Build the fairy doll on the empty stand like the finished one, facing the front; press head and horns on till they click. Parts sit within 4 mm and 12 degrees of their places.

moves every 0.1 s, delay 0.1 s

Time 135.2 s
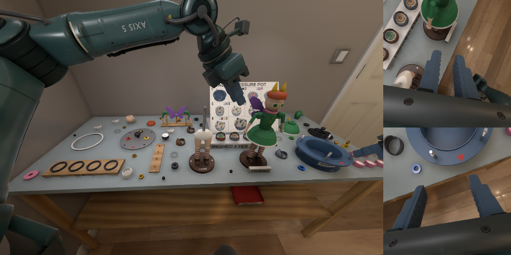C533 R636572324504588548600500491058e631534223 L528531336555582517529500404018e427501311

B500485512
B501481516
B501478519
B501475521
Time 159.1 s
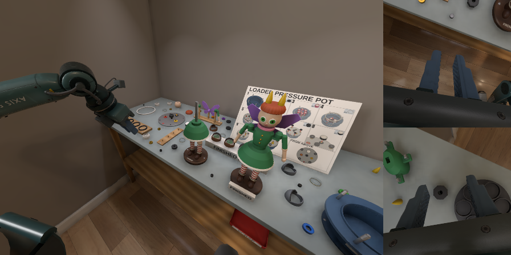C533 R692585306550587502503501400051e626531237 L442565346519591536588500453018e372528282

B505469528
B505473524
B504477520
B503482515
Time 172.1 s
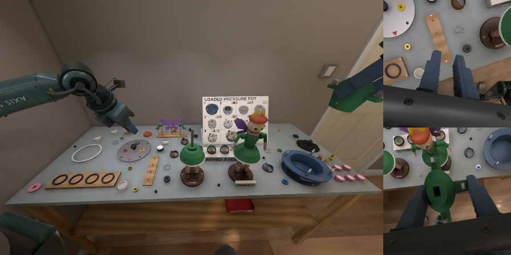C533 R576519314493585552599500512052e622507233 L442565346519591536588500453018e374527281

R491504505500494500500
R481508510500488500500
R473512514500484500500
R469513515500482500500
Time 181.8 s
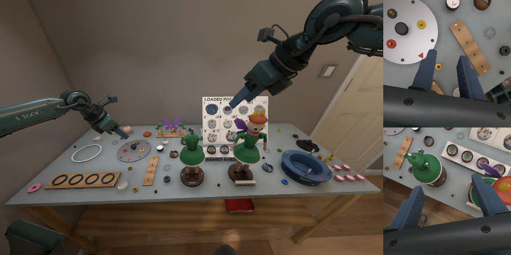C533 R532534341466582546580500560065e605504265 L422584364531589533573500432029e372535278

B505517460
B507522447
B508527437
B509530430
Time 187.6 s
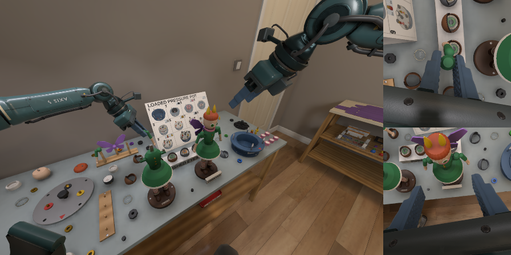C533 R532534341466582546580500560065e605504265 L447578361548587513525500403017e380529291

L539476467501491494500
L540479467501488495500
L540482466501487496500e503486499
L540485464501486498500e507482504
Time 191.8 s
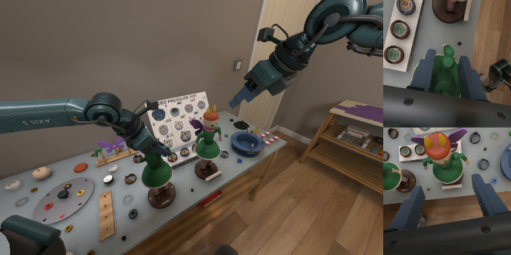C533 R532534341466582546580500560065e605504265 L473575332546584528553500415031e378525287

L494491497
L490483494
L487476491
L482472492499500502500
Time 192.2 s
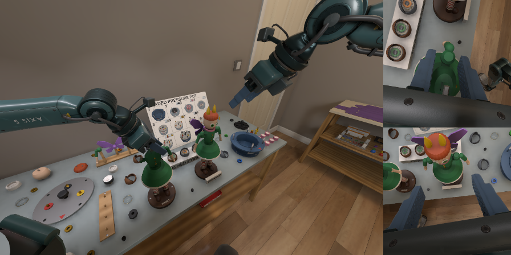C533 R532534341466582546580500560065e605504265 L470571330546584528553500415031e377526285

L477472496497500504500
L468478503496500507500
L457489512494499509500
L451501519494497509500
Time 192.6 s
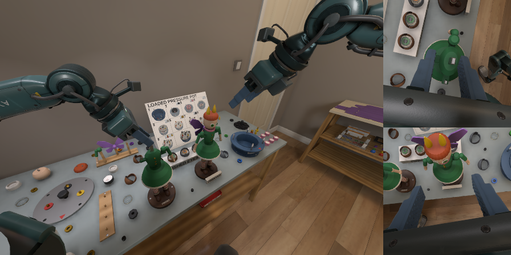C533 R532534341466582546580500560065e605504265 L460560329541588526553500415031e373527280

L449509522495497508500
L450514523496496507500
L450516523496496507500
L451517523496496507500e498502495
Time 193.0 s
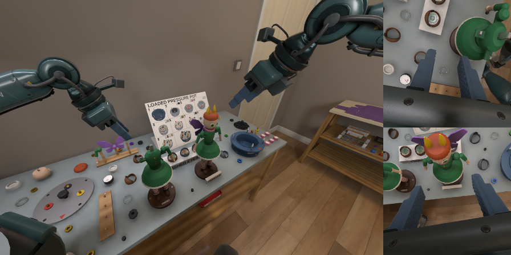C533 R532534341466582546580500560065e605504265 L440563337530593520556500417031e371531276

L452517523496497506500
L453517525496498507500
L453520525495499507500
L454520526496500507500
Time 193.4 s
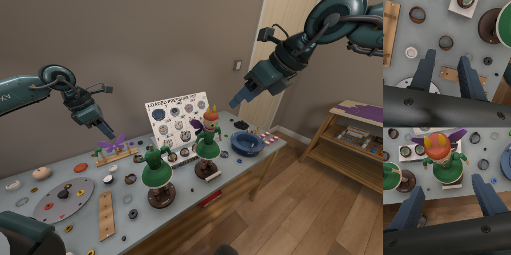C533 R532534341466582546580500560065e605504265 L419570346521597515559499419031e371532275

L455521526496501507500
L456521525497501506500
L455520524499502503500
L454519521502503499500
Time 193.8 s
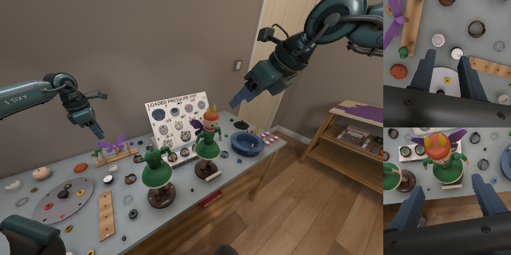C533 R532534341466582546580500560065e605504265 L400579357512599508559499419031e373531281

L454518518505504495500
L460519515506503493500
L471522512505503494500e502504505
L484523509503502497500e504500508
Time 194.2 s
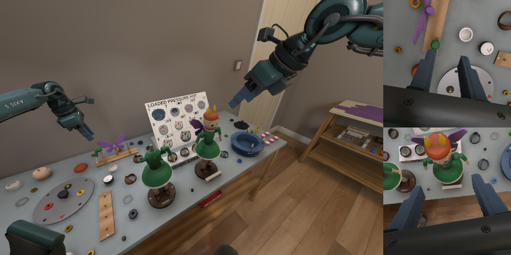C533 R532534341466582546580500560065e605504265 L381587364519598512555500416031e374533283

L496519506e503502505
L501512503e501504501
Le500501500
hold
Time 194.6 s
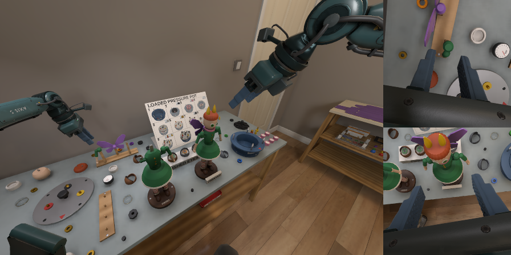C533 R532535341466582546580500560065e605504265 L378595367522597514553500415031e375534285

hold
L501500500
L501506500500500499497
L503516500500499499500
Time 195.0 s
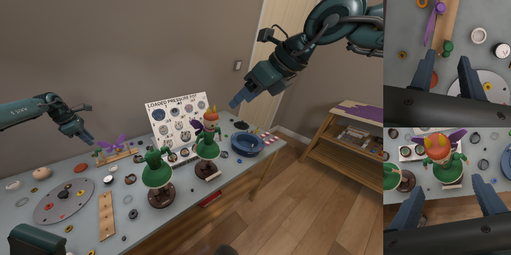C533 R532535341466582546580500560065e605504265 L378595367521597514553500415031e375534285

L505525500
L506529502
L506528503
L505524503
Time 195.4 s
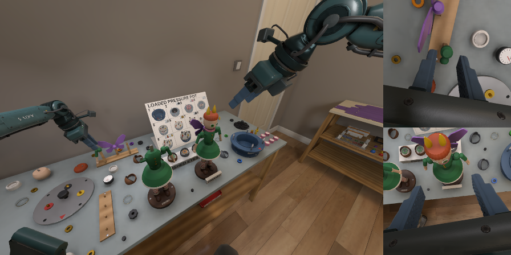C533 R532535341466582546580500560065e605504265 L379604367522597514554500416028e376536286

L503516502
L502507501
hold
hold
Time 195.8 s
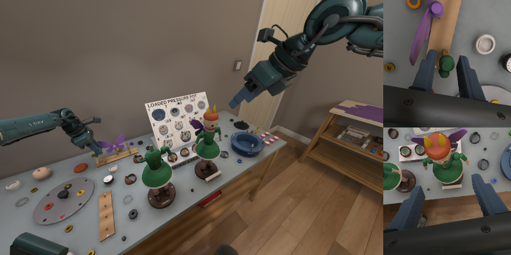C533 R532535341466582546580500560065e605504265 L381611368522597514554500416028e377538288

hold
L500500500500500500472
hold
hold
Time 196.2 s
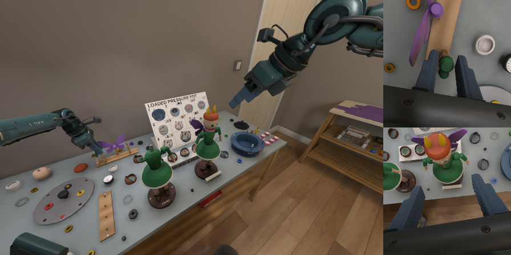C533 R532535341466582546580500560065e605504265 L381611368522596514554500416020e377538288

hold
L500496499
L500489499
L504480496
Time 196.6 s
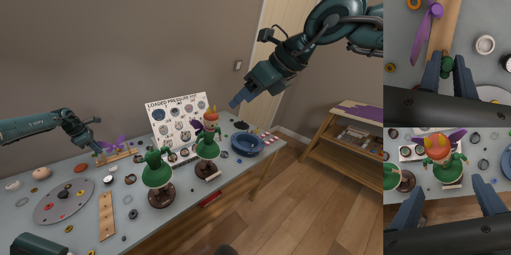C533 R532535341466582546580500560065e605504265 L381610368522597514554500416017e377538288

L511472491
L521470484
L532474477
L539477471
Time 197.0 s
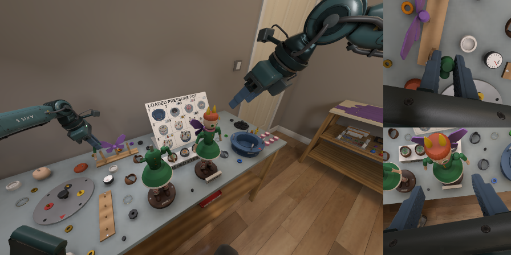C533 R532535341466582546580500560065e605504265 L387599363522597514554500416017e374536282

L541478469
L541479469
L542480469
L542479469
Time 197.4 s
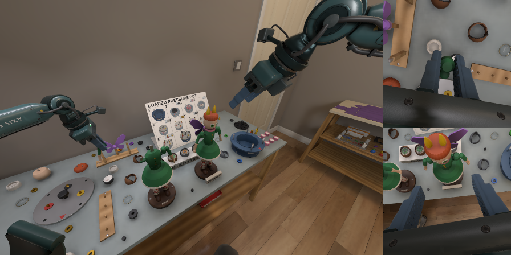C533 R532535341466582546580500560065e605504265 L405590351522596515554501416017e369538272

L542479469
L543479469
L543479469
L543479469
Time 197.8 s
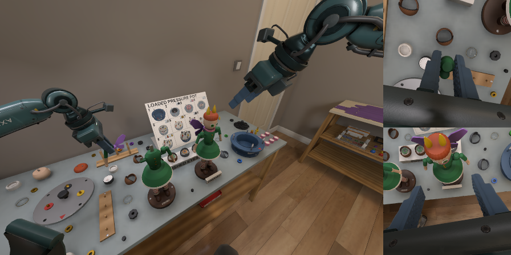C533 R532535341466582546580500560065e605504265 L422581338522596515554501416017e368539269

L543479469
Re500501500 L542480468e505486512
L542480469
L537481473
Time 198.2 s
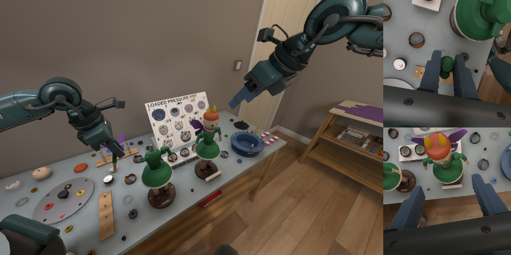C533 R532534341466582546580500560065e605504265 L440572325522596515554501416017e369535272

L530486478
L519491486
hold
L502499499
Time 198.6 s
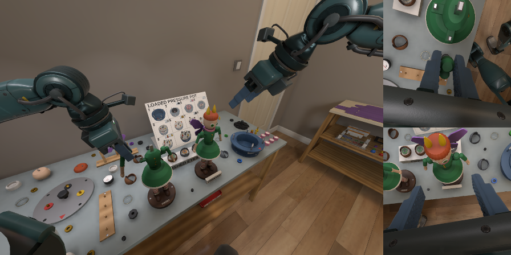C533 R532534341466582546580500560065e605504265 L451567317522596515554500416017e372529278

hold
hold
L508503506499500501500
L514507511498500502500
L515511512
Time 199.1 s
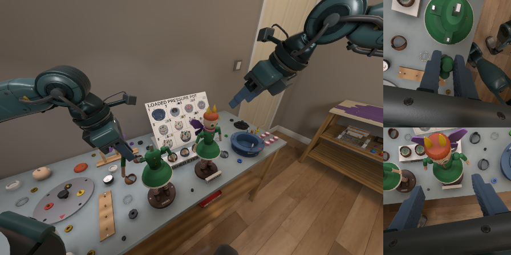C533 R532534341466582546580500560065e605504265 L452567318522597514554500416017e373528280

L511512509499500501500
L506508504
hold
L500500500
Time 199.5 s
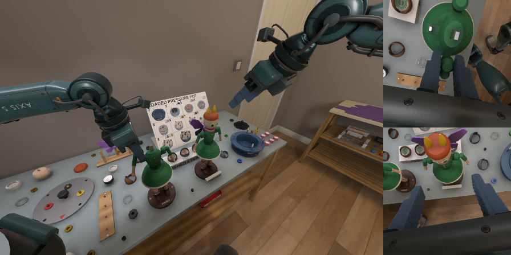C533 R532534341466582546580500560065e605504265 L457571322520597512554499416017e378524286

hold
hold
L499501500
L499502500501500500500
L499504500
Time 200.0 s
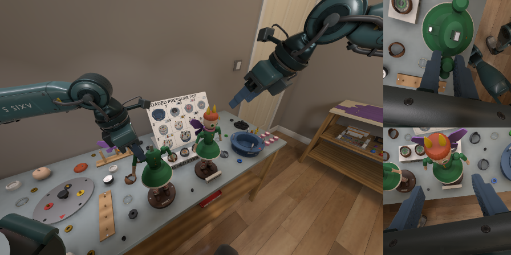C533 R532534341466582546580500560065e605504265 L457572322520597512554500416017e377524286

L499504500
L500505500
L500505500
L500505500
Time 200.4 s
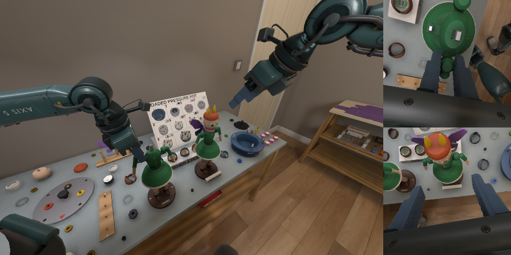C533 R532534341466582546580500560065e605504265 L457573322520597513554500416017e377525285

L500505500
L500504500
L500503500
L500502500
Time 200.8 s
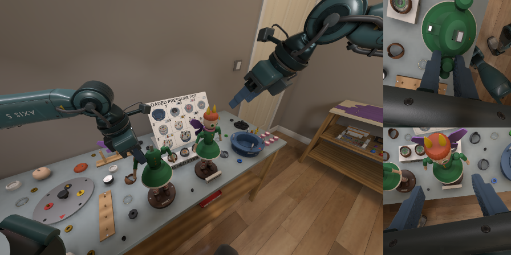C533 R532534341466582546580500560065e605504265 L457575322520597513554500416017e377526285

hold
hold
L500500500500501500514
hold
L500500501500500500500
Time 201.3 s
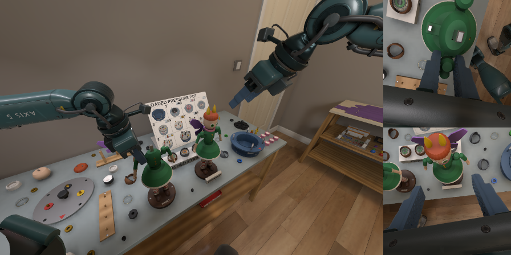C533 R532534341466582546580500560065e605504265 L457575322520597513554500416023e377526285

hold
L499495499
L496485497
L493475496
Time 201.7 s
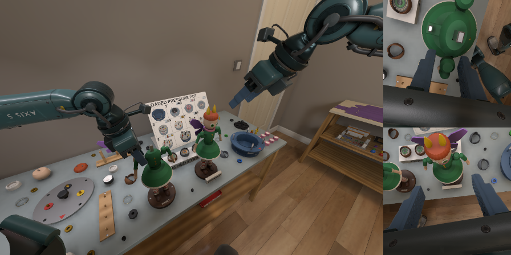C533 R532534341466582546580500560065e605504265 L456575322520597513554500416031e377526285

L493469496
L486474502501500499500
L475486512501500498500
L464499523502500497500
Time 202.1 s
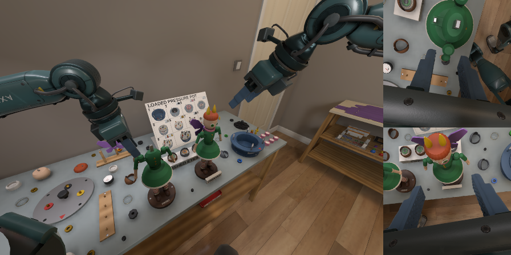C533 R532534341466582546580500560065e605504265 L453564321520597513554500416031e375525282

L458509529502500497500
L456515531502500497500
L456517532503500497500
L456516532503500497500
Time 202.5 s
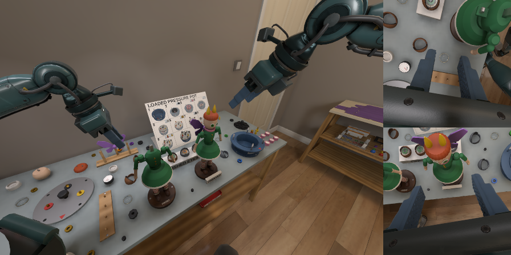C533 R532534341466582546580500560065e605504265 L436566332525595516553500415031e370534274

L456516532503500496500
L456516533503500496500
L456516533503500497500
L457515532503500497500
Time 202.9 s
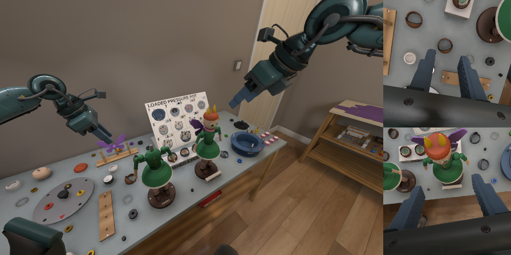C533 R532534341466582546580500560065e605504265 L418573345531593519553500415031e368538269

L457515532503500497500
L457516533503500496500
Re500500500 L457516533503500496500e507491517
L457516532503500497500
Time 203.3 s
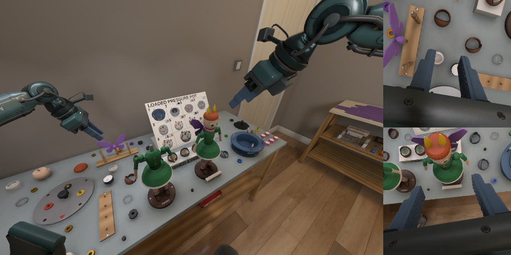C533 R532534341466582546580500560065e605504265 L399580358536591522553500415031e369538272

L457514533503500497500
L463518531503500497500
L471521529502500497500
L483522522502500498500
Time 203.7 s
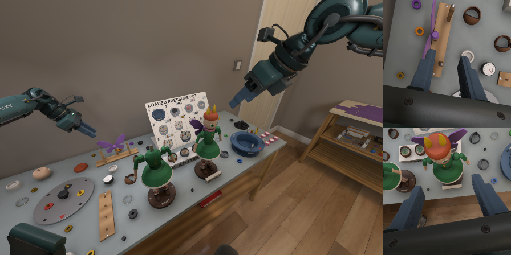C533 R532534341466582546580500560065e605504265 L381587371541588525553500415031e375535284

L498520514501500499500
L505515507
hold
L502502501
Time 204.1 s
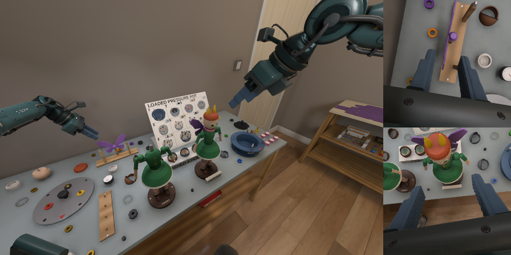C533 R532534341466582546580500560065e605504265 L378595377542587527553500415031e381537293

hold
hold
L503507501500499500489
L507515502
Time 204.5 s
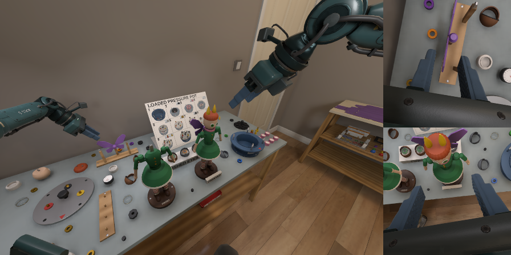C533 R532534341466582546580500560065e605504265 L378596378542587527553500415031e381537293

L511523504
L513527506
L513528507
L512525507
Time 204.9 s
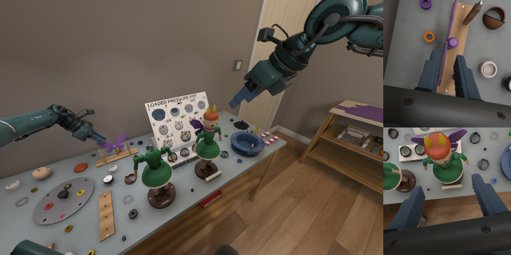C533 R532534341466582546580500560065e605504265 L383605379542587527554500416020e382540295

L510520506
L507515505
L503508503
L501502501
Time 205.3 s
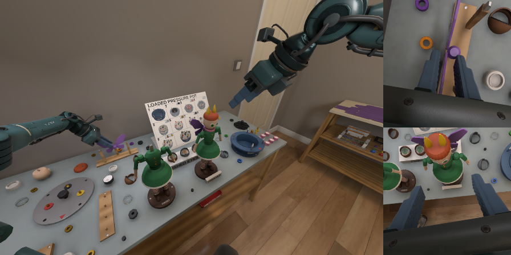C533 R532534341466582546580500560065e605504265 L386613382542587527554500416020e385544298

hold
hold
L500500500500500500480
hold
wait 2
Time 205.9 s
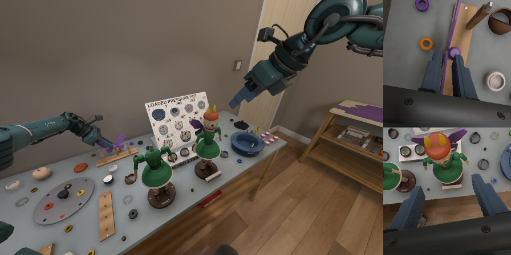C533 R532534341466582546580500560065e605504265 L386613382542587527554500416011e385545298

hold
hold
L501499499
L500493500
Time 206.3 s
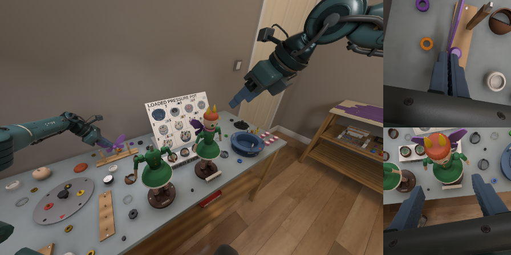C533 R532534341466582546580500560065e605504265 L386613382542587527554501416002e385545298

L500484500
L502472499
L504463498500501500500e494481493
L509455498500502500500e494477492
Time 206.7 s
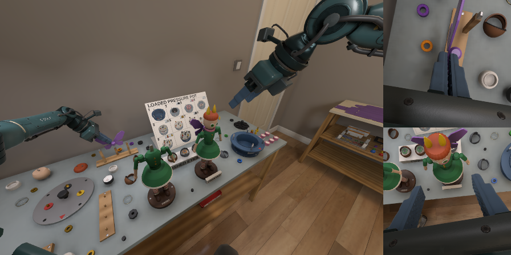C533 R532534341466582546580500560065e605504265 L387605382542587527554500416002e384542297

L517451497500503500500
L525453495500504500500
L533458494500505500500
L541468493500506500500
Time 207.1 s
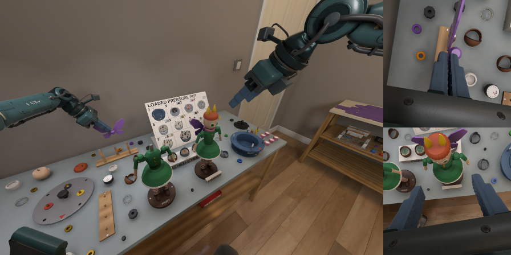C533 R532534341466582546580500560065e605504265 L395586380543587525550501413002e381533293

L548476492499507500500
L552486491499508499500
L554493491500509499500
L554499491500509500500e506493505
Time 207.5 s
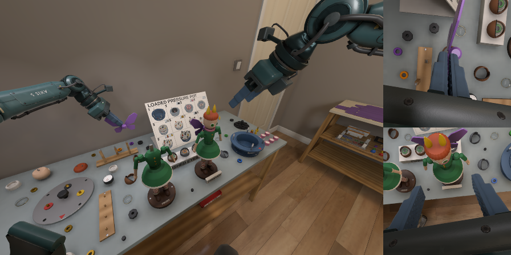C533 R532534341466582546580500560065e605504265 L415577377545587520540500408002e381529292

L555500491500508500500
L555500491500508500500
L554500491500509499500
L554500491500509499500
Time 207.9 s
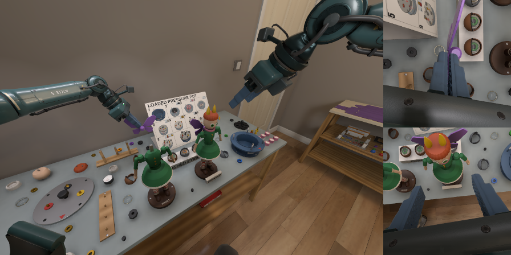C533 R532534341466582546580500560065e605504265 L438577374547587514529500404002e384527295

L553500491500508500500e518492516
L544500492500507500500e517492514
L531499495500505499500
L516500497
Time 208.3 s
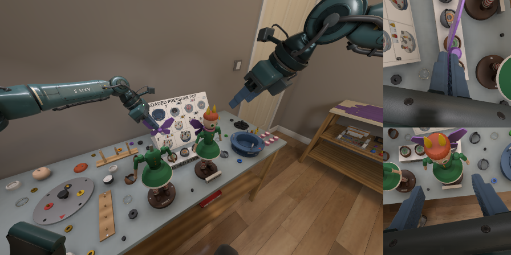C533 R532534341466582546580500560065e605504265 L458577370549587509518500402002e391524302

hold
hold
hold
B500499503
B499498510
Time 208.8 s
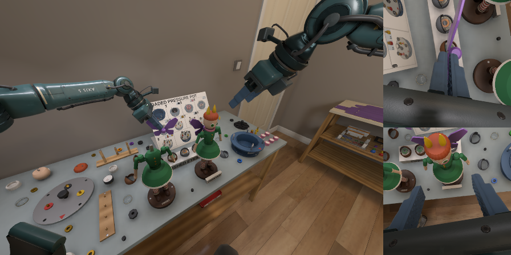C533 R532534341466582546580500560065e605504265 L461577370550586508517500401002e392524303

B497496522
B495494534
B493492545
B492490554
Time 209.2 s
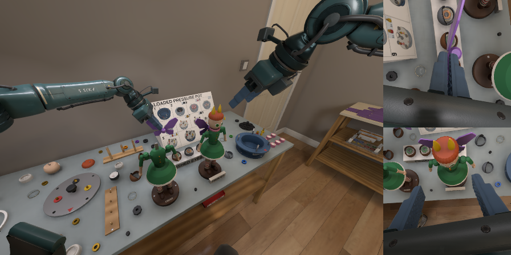C533 R532534341466582546580500560065e605504265 L461577370550586508517500401002e392524303

B491488563
B491486570
B490485575
B490485579
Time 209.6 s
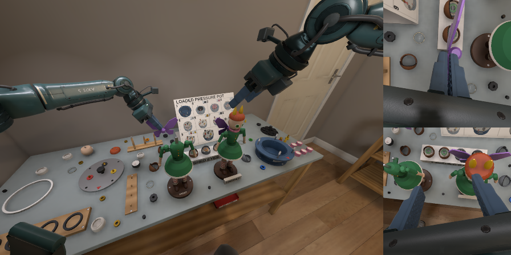C533 R532534341466582546580500560065e605504265 L461577370550586509517500401002e392524303

B489485581
B489485581
B489485579
L501500500500500501500 B490485576
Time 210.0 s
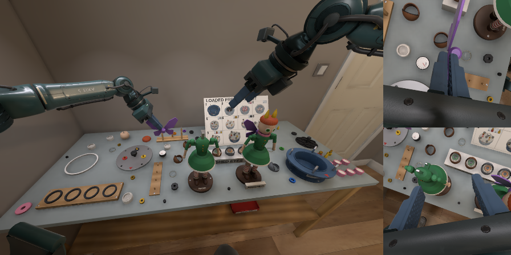C533 R532534341466582546580500560065e605504265 L461577370550586509517500401002e392524303

B491486571
B492488564
B493490556
B494491547
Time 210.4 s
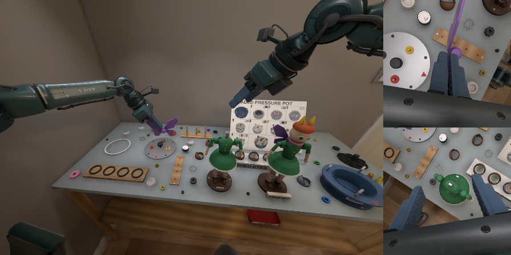C533 R532534341466582546580500560065e605504265 L461577370549587509517500401002e393523303

B495493536
B496496524
B498498512
hold
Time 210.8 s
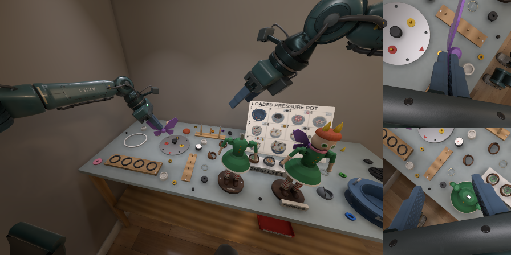C533 R532534341466582546580500560065e605504265 L461577370549587509517500401002e393523303

hold
hold
hold
L503499499
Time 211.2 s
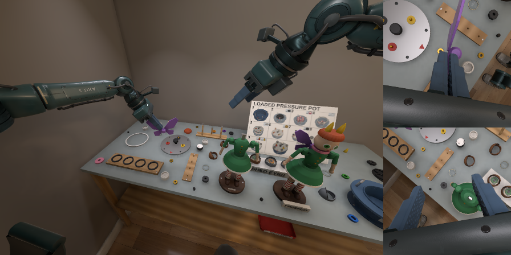C533 R532534341466582546580500560065e605504265 L461577370549587508517500401002e393523303

L517497497500503500500
L533493494500506500500
L546491491500507500500
L552490490500508500500
